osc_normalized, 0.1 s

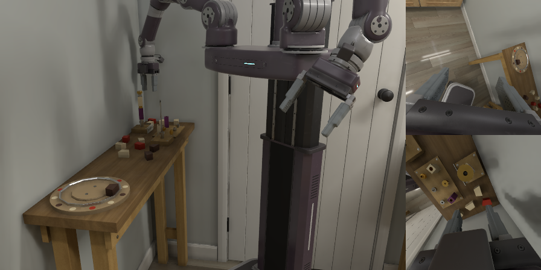R 115 -666 197, 0 2 -100, 46 -89 -1, 50. L 269 373 284, 55 -21 -81, 20 -91 37, 94. Base. Camera 845 806 463, -55 -78 -30, -81 58 -1

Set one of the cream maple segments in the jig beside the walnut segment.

[-0.011, -0.014, -0.149, 0.000, 0.000, 0.000, -0.06, 0.000, 0.000, 0.000, 0.000, 0.000, 0.000, -1.00, 0.000, 0.000, 0.000]
